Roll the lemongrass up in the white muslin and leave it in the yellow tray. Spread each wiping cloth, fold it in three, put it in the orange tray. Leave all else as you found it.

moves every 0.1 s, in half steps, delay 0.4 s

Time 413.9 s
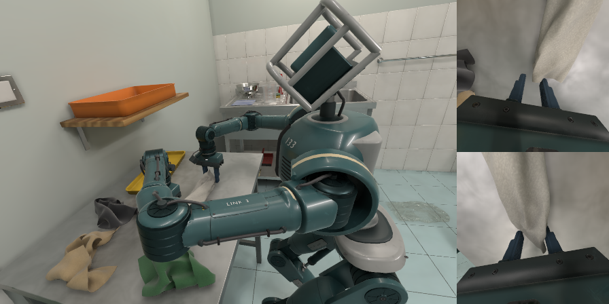C525 R468626446500600500408500540043e518579502 L434620389492600503591508460032e465565317

R490450476e479470482 L538472525497502492540
R487460473500502500500e475472477 L539482529497502492532
R487472475e482470479 L531488523496502495500
R492484484500502500500 L519494513
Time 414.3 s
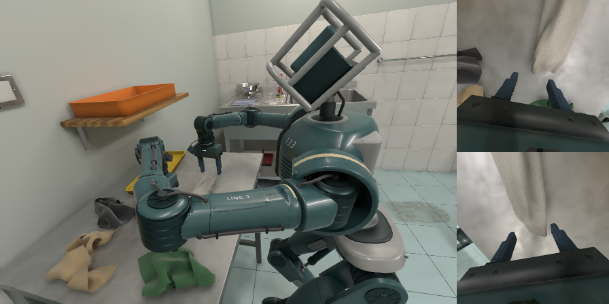C525 R468614445500600500408500540079e517574501 L436610390496600501591504459068e465561319

hold
L500498500
hold
hold
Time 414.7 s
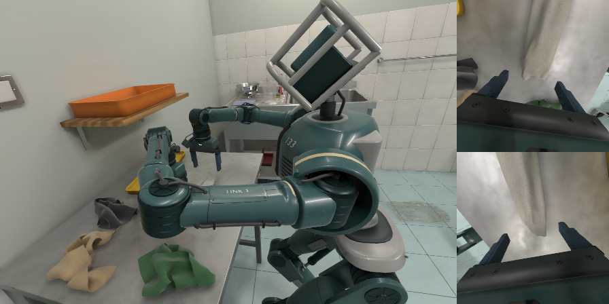C525 R465608440500600500409500541100e513568497 L443607395500600499591500458100e465559323

R499516509500498500490 L499516498502498499500
R498532520 L500534494
R498546526499496498500 L501548489500496500500e501516483
R498552526498496501500 L501556489500496500500e500516487
R499558517498496501500 L499558492502496499500
